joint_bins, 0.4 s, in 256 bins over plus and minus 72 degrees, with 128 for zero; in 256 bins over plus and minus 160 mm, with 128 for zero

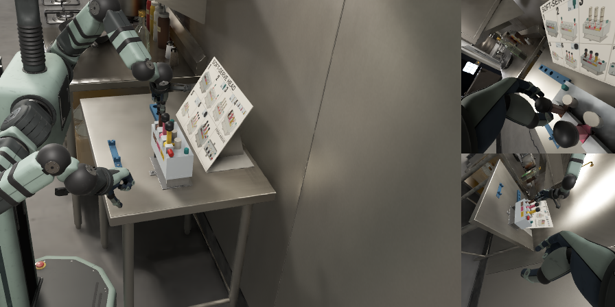R joints 129 104 90 112 83 -42 -139, 342 -384 1118, 34 16 -93, 30 91 27, 28, tips 13 11 104, 13 67 106, 5 37 62, -8 34 55. L joints 148 -13 38 102 71 -54 82, 420 132 1086, 1 0 -100, 13 -99 0, 32, tips 12 -17 104, 20 -62 106, 5 -62 105, -9 -34 55. Torso joints 764. Base. Camera 450 -1409 1954, 12 82 -56, 99 -8 10

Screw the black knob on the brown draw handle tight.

128 128 128 128 128 128 128 91 128 128 128 128 128 128 128 128 128 128 128 128 128 128 128 128 128 129 128 27 129 114 124 127 136 126 128 135 126 128 129 127 128 128 128 128
